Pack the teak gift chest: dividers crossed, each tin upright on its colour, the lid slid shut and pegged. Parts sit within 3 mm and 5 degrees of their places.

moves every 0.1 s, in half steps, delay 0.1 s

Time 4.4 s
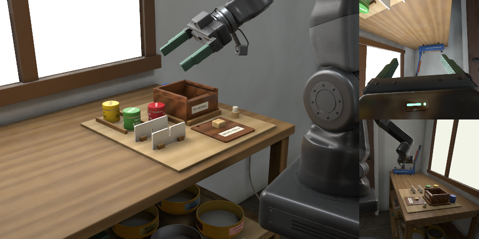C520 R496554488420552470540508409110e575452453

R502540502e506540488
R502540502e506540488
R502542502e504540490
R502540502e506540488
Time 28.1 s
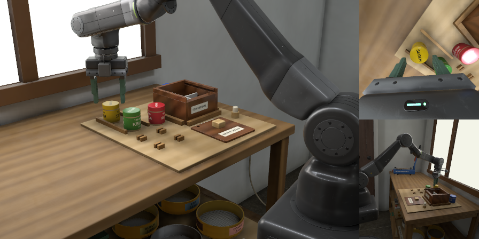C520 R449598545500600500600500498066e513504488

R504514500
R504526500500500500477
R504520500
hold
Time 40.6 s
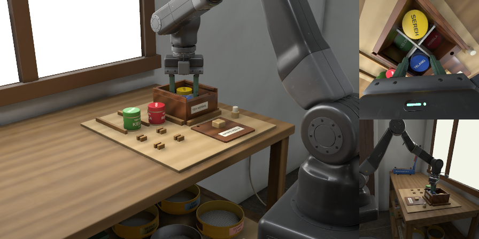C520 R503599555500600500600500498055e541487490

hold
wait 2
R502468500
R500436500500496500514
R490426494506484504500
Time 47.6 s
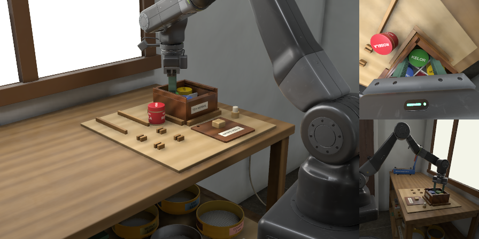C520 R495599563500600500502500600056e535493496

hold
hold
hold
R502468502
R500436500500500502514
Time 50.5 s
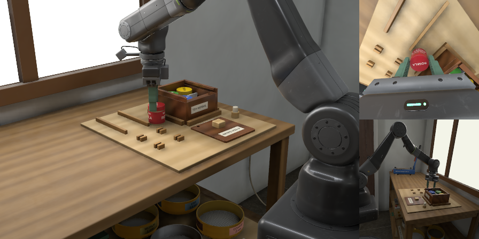C520 R481601543500600500502500600048e530490485

R508410506
R516406510
R530406520
R544416530
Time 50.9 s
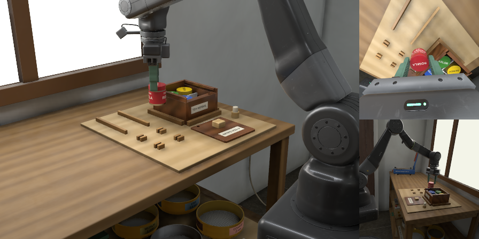C520 R483583544500600500502500600048e537485481

R562440542
R576464552
R586484558
R586498556
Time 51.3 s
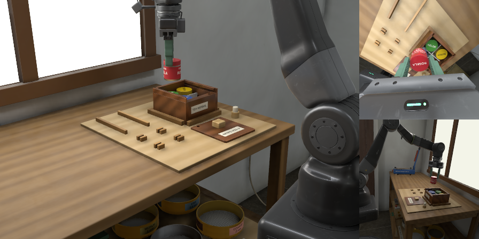C520 R493570551500600500502500600048e545481481

R574516548
R556530538
R532542522
R512546508
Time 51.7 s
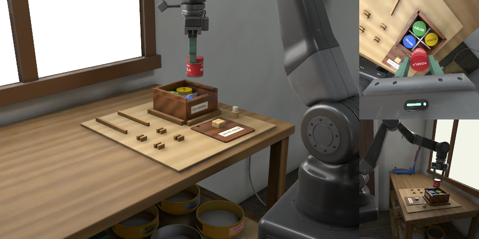C520 R511572562500600499502501600048e550482486

R502530500
hold
hold
hold
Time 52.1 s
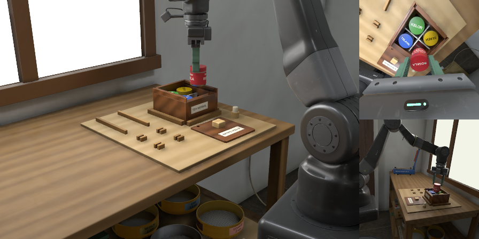C520 R512578563500600500502500600048e549483488

R502516502
R504532502
R504542500
R502542500
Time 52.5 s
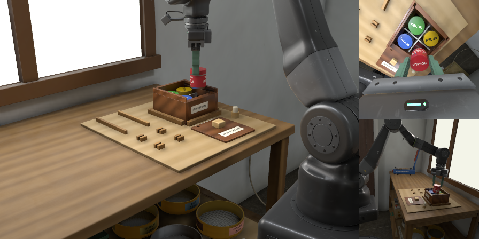C520 R512581563500600500502500600048e548484489

R502542500
R502542502
R502538500
R502530500
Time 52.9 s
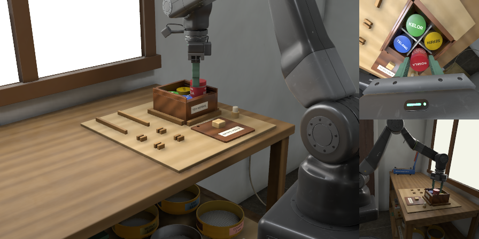C520 R512590563500600500502500600048e546486492

R502526500
R504526500
R504524502
R504520502
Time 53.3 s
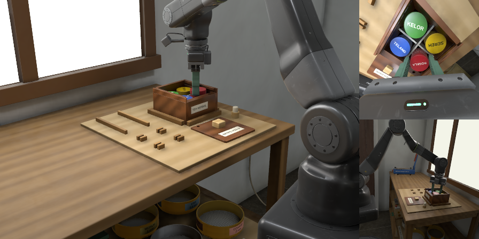C520 R512596563500600500502500600048e545488494

R502512502
hold
R502502500
hold
hold
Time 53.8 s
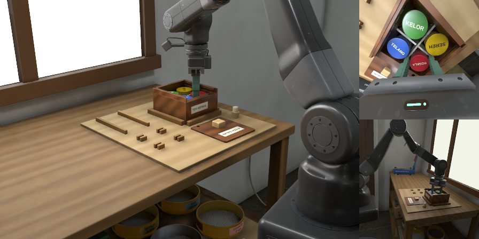C520 R512599563500600500502500600048e544489495

hold
R502502500500500500510
R502502500500500500504
hold
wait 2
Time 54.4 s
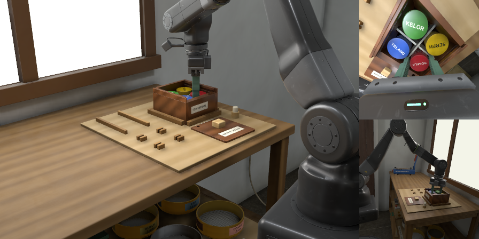C520 R512599563500600500502500600051e544489495

hold
R504500502
hold
hold
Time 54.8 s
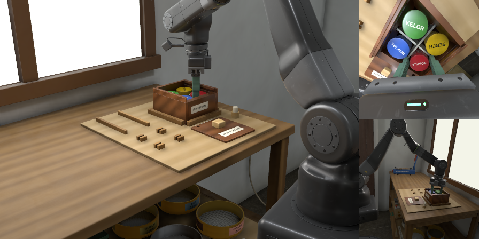C520 R512599563500600500502500600052e544489495

hold
R502468500
R502434500500500500494
R504416498502498502500
R508420490506492504500
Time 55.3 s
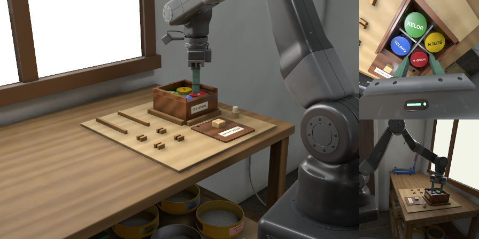C520 R512592563500600500502500600052e546486493

R520446464520470510500
R534478432534448514500
R546494410526436506500
R552504404508434494500
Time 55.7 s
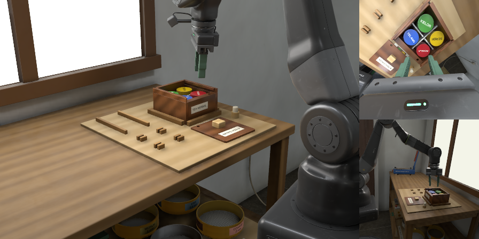C520 R516580555492599514481485597046e556476477

R548528410488438484500
R542552420476448478500
R530582448478466482500
R516600472486482490500
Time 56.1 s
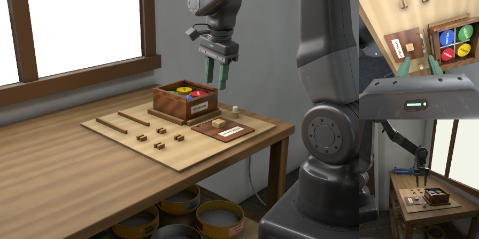C520 R526585535496600506439492579046e563472467

R508594488
R504572496498498500500
R502540500
R502514502
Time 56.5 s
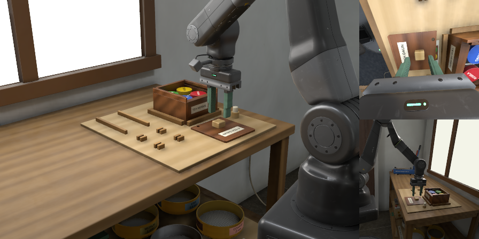C520 R528604531500600500432500573046e554477477

hold
hold
R502512504
R500524504
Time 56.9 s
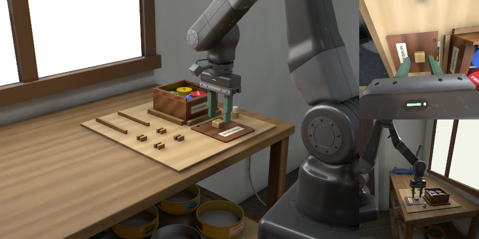C520 R528606531500600500432500573046e554477478

R500528504
R502524502
hold
R504506500
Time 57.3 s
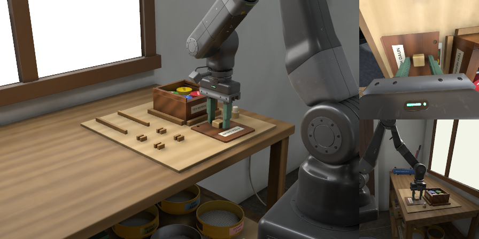C520 R527610532500600500432500573046e551479481

R502502500500500500460
R502502500500500500460
R502502502500500500460
hold
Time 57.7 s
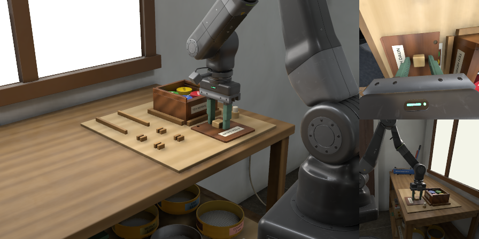C520 R528611531500600500432500573046e551480481

hold
R502500500500500500472
hold
hold
hold
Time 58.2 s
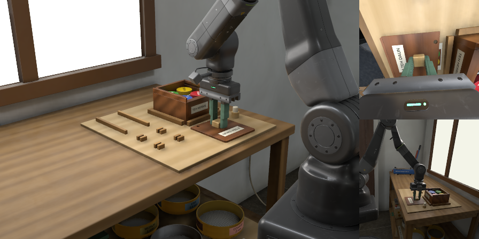C520 R528611531500600500432500573027e551480481

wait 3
R502468502500502500500
R502434502500510500500
R506418502500534500500
R508424502500560500500
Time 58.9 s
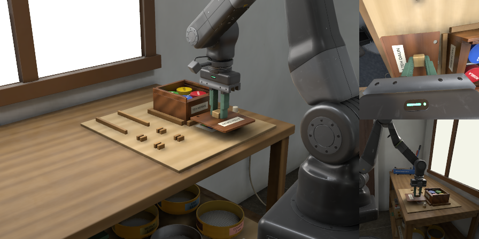C520 R528601531500600500437500578027e554477477

R506442502500574500500
R506462502500578500500
R508478502498580500500
R508486502498580502500
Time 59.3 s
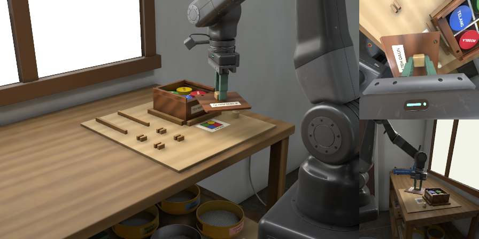C520 R529590532500600500488500599027e561473469

R506490504500580502500
R506492502500580500500
R508496502500580498500
R508500502500580500500
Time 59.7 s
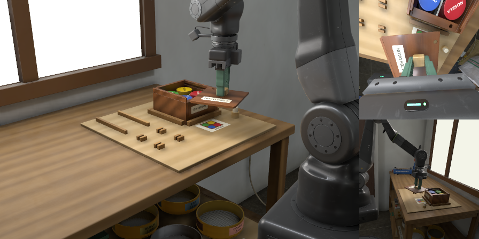C520 R530587532500600500547500588027e562473468

R506500502500580500500
R506500502500580500500
R506502502500580500500
R508502502500580502500
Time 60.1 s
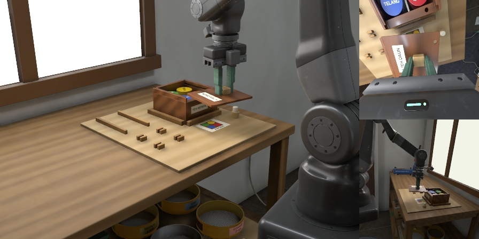C520 R531587532500600500589499546027e563472467

R508502502500580502500
R508502502500580500500
R508502502500580500500
R508502502500580500500
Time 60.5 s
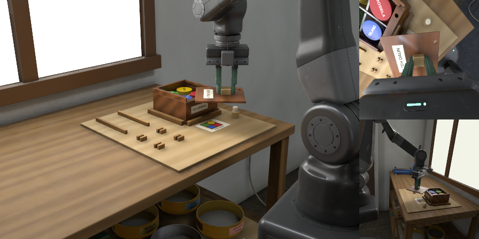C520 R532587532500600500599500487027e563472467

R506504502500578500500
R506508502500574500500
R506520502500556502500
R504528502500534502500
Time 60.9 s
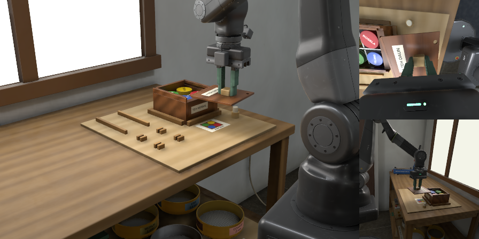C520 R533588532500600500577500436027e563472468

R502522502500516500500
hold
hold
hold
R498506506
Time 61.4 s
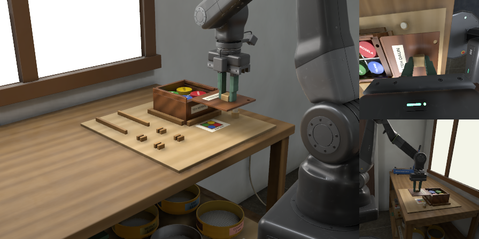C520 R533592532500600500570500428027e562473470

R492510512
R490510514
R492506510
R496502506
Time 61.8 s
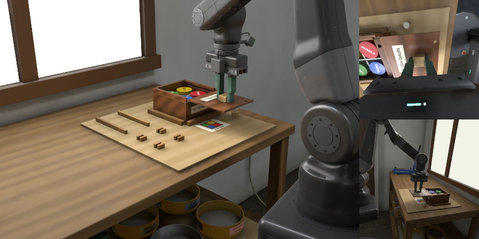C520 R532593534500600500570500428027e560474472

R498502504
R500504504
R500504506
R498504508
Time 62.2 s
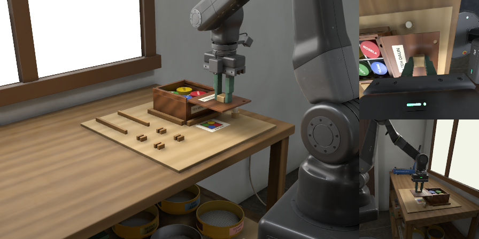C520 R531593535500600500570500428027e559475473

R494502508
R496502506
hold
hold
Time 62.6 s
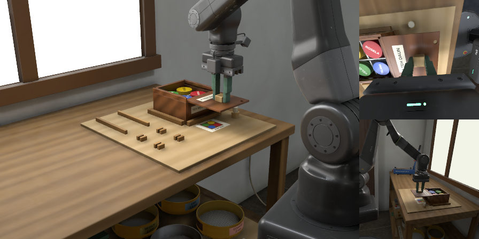C520 R529594536500600500570500428027e558475474

hold
R492500512
R478500526
R466500538
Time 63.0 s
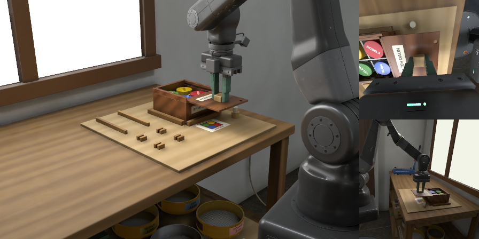C520 R528594538500600500570500428027e558475475

R462502542
R460502544
R460500544
R458500544500500502500
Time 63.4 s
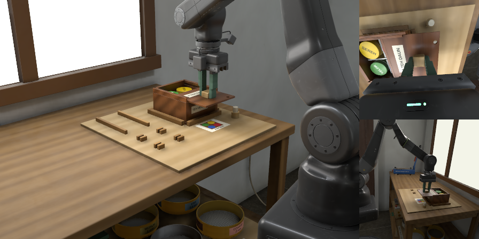C520 R520594546500600500570500428027e552479481

R458500544
R464500538
R472500532
R480500526
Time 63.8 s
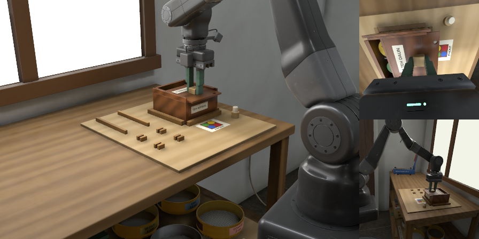C520 R511594556500600500570500428027e546484488

R486500518
R494500510
hold
hold
